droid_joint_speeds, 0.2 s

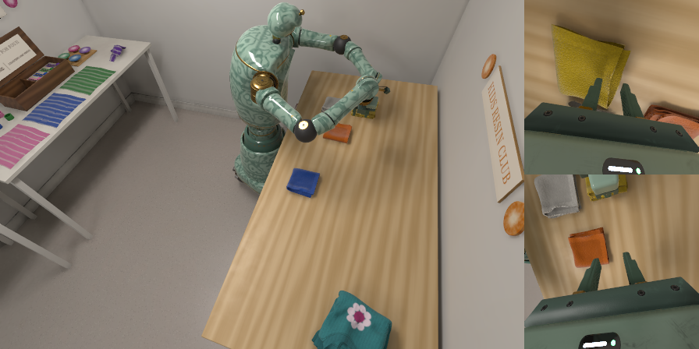R joints 98 46 -66 96 -118 115 107, 549 -195 985, 3 34 -94, 100 -8 0, 40. L joints 101 0 -94 62 122 -112 93, 580 -1 850, 1 13 -99, -9 -99 -13, 34. Torso joints 219. Base. Camera 451 -1263 1894, -22 56 -80, 96 26 -8

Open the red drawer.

[0.00, 0.00, 0.00, 0.00, 0.00, 0.00, 0.00, 0.63, 0.05, 0.11, 0.15, 0.13, 0.05, 0.10, -0.04, 0.67, 0.000, 0.000, 0.000, 0.00]
